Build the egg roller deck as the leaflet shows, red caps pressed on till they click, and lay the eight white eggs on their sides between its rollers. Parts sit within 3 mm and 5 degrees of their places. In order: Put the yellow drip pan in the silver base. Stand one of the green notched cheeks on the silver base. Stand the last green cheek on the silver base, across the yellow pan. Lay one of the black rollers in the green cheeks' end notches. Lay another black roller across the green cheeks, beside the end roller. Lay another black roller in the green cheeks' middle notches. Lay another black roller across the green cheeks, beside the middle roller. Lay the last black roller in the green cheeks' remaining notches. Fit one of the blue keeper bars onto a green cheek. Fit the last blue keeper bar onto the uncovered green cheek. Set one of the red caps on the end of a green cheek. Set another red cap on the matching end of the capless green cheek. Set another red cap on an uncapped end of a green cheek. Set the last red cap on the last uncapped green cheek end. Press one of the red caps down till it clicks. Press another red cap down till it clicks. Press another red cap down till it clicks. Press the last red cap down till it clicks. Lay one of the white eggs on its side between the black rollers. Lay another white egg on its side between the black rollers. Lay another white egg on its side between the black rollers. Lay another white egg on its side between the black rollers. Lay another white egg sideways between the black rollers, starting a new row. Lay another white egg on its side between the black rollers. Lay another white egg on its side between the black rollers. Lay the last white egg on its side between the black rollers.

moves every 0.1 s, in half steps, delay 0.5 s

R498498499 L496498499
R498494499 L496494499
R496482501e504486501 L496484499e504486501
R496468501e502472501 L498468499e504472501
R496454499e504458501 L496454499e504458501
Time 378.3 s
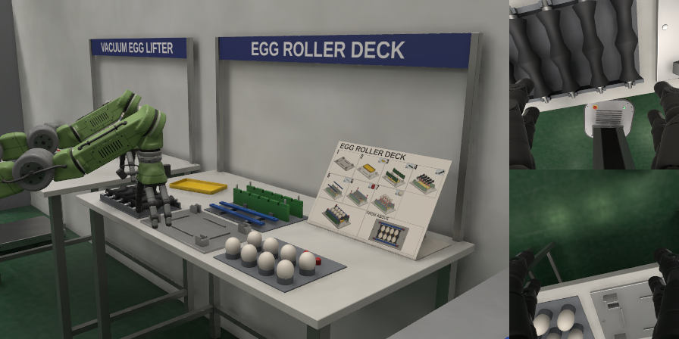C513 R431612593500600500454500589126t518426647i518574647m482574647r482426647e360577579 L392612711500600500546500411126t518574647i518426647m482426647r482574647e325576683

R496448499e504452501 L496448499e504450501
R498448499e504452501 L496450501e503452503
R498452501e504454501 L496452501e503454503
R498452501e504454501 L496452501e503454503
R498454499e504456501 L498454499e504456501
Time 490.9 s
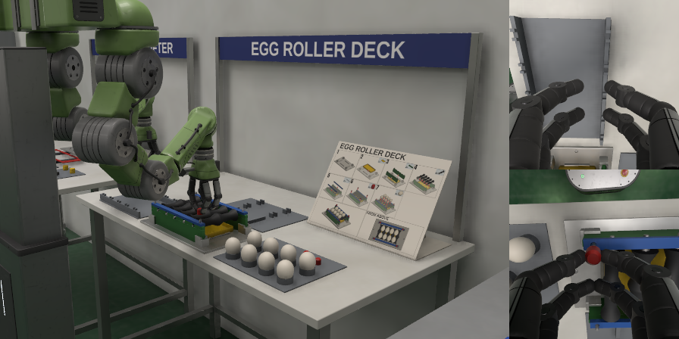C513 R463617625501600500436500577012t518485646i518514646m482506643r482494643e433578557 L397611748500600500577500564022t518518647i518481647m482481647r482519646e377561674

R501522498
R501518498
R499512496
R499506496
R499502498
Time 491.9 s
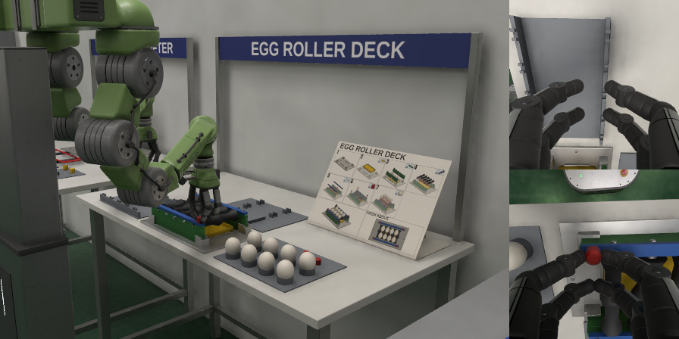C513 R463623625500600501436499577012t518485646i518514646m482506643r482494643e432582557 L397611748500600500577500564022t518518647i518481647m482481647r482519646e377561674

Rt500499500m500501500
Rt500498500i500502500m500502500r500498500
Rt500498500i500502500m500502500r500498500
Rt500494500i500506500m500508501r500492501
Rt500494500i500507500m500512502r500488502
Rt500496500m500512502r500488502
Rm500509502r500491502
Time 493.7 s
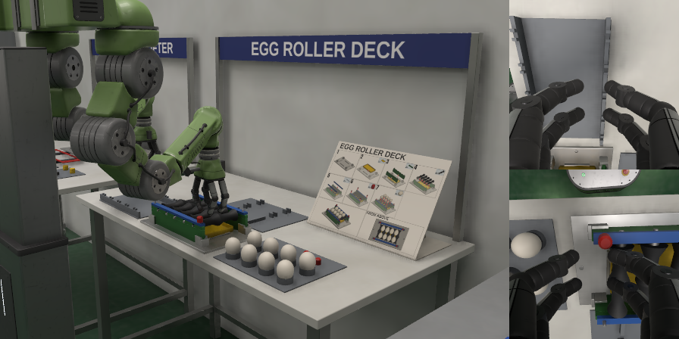C513 R471615621500600501436499577030t518477646i518523646m482523646r482477646e434577558 L397611748500600500577500564022t518518647i518481647m482481647r482519646e377561674

R605512453
R604512454499498498500
R604510454
R606510455
R604512454
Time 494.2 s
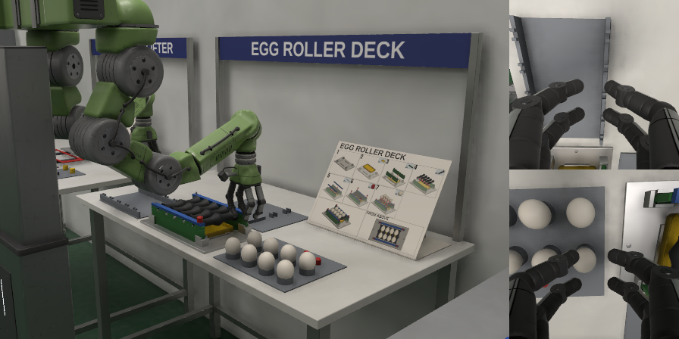C513 R499618610499600501436499577030t518477646i518523646m482523646r482477646e443574561 L397611748500600500577500564022t518518647i518481647m482481647r482519646e377561674

R602514456
R595526458
R583538465
R553544475
R524540488
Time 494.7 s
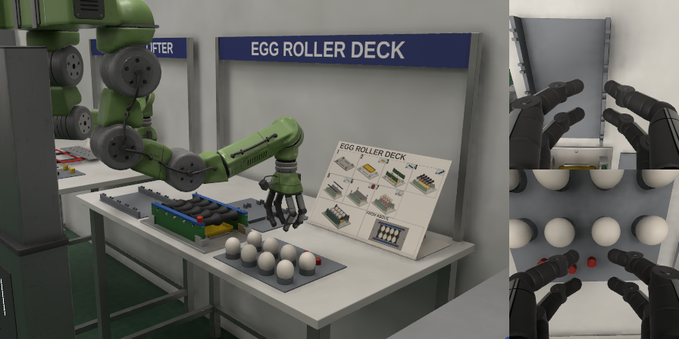C513 R526621598499600500435499576030t518477646i518523646m482523646r482477646e460572564 L397611748500600500577500564022t518518647i518481647m482481647r482519646e377561674

R505526497
hold
hold
hold
R500514500
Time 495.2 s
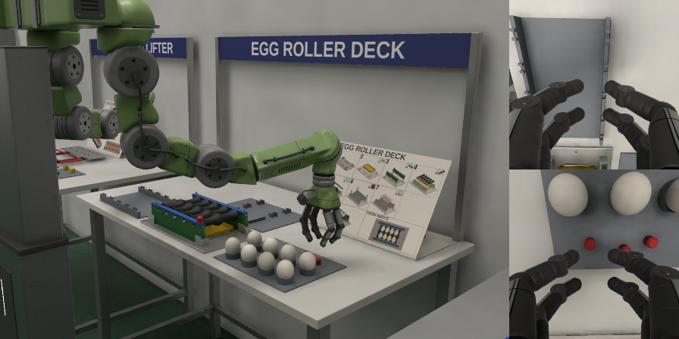C513 R546630589499600500435499576030t518477646i518523646m482523646r482477646e473572565 L397611748500600500577500564022t518518647i518481647m482481647r482519646e377561674

R500528500
R498534499
R498530499
R496526499
R498518499
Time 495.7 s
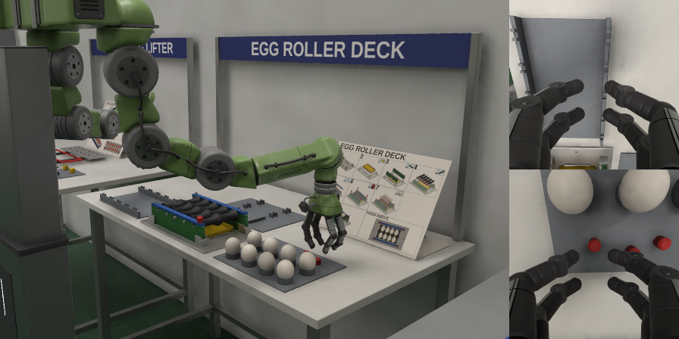C513 R546632589500600500435500576030t518477646i518523646m482523646r482477646e473573565 L397611748500600500577500564022t518518647i518481647m482481647r482519646e377561674

R498510499
hold
hold
hold
R499498496t500505500i500495500m500495500r500505500
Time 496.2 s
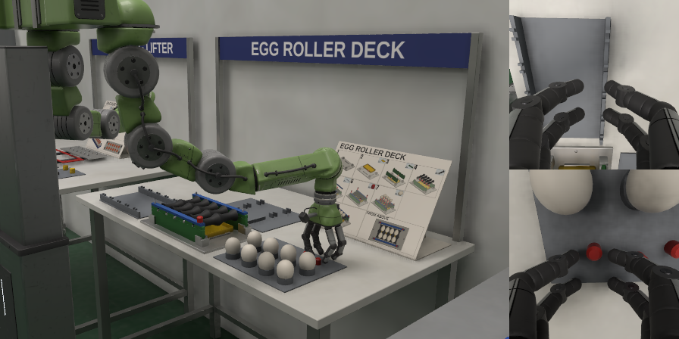C513 R546640590500600500435500576030t518477646i518523646m482523646r482477646e473575565 L397611748500600500577500564022t518518647i518481647m482481647r482519646e377561674

Rt500511500i500490500m500489500r500510500
Rt500502500i500499500m500498500r500501500
Rt500505499i500493498m500492498r500508498
Rt500503500i500497500m500497500r500503500
R499494498
R499474498t500498500i500502501m500497501r500503501
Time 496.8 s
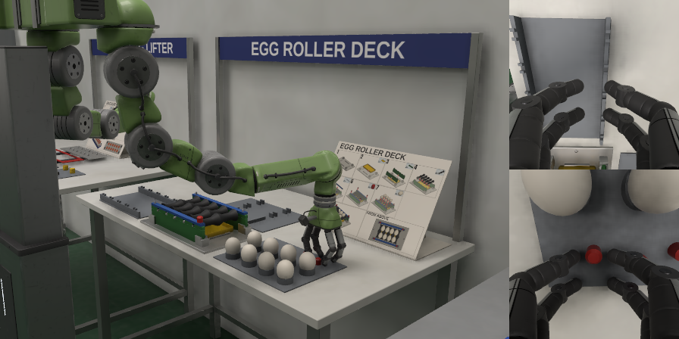C513 R546641590500600500435500576022t518481647i518519646m482520646r482481646e473575564 L397611748500600500577500564022t518518647i518481647m482481647r482519646e377561674

R498454499t500503499i500496499m500497499r500502499
R498438501t500507497i500489496m500492496r500508496
R492432506t500513495i500483493m500486493r500514493
R480430519i500483493
R466432538m500492497r500508497
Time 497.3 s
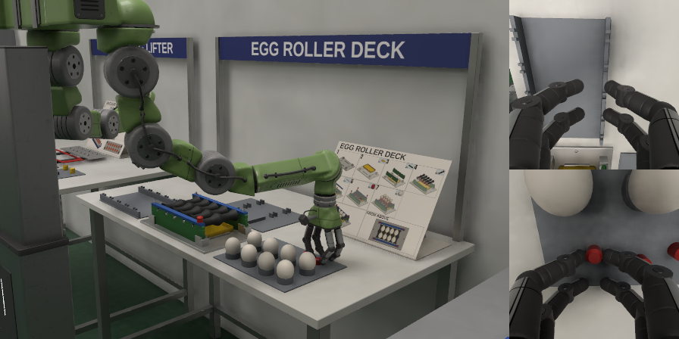C513 R546639589500600500435500576016t518484647i518517647m482514646r482486646e473575564 L397611748500600500577500564022t518518647i518481647m482481647r482519646e377561674

R448442558
R436454571
R430468580
R428478586
R426488585
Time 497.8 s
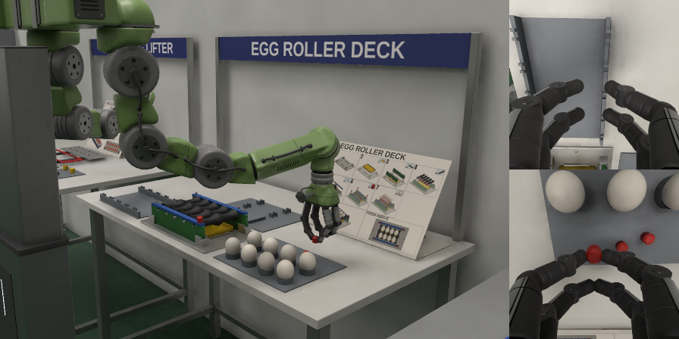C513 R543622594501600501435500576012t518486646i518515646m482506643r482494643e471570566 L397611747500600500577500564022t518518647i518481647m482481647r482519646e377561674

R427494583
R424498585
R427498583
R426498585
R427500583502502501500
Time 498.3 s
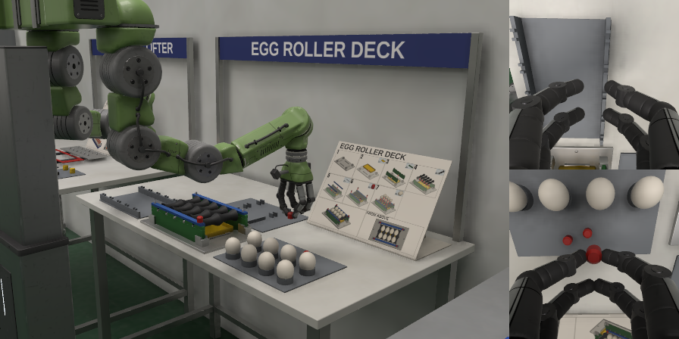C513 R525614615501600500435501576012t518486646i518515646m482506643r482494643e462570572 L397611748500600500577500564022t518518647i518481647m482481647r482519646e377561674

R428502579
R434502573
R449508556
R467514536
R483510516
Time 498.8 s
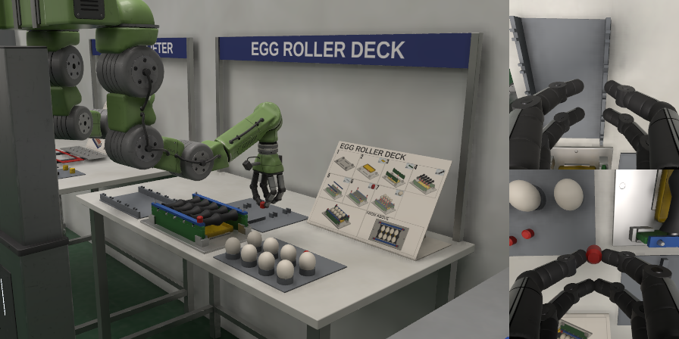C513 R506614638501600500436501577012t518486646i518515646m482506643r482494643e456571581 L397611748500600500577500564022t518518647i518481647m482481647r482519646e377561674

R495502503
hold
hold
hold
hold
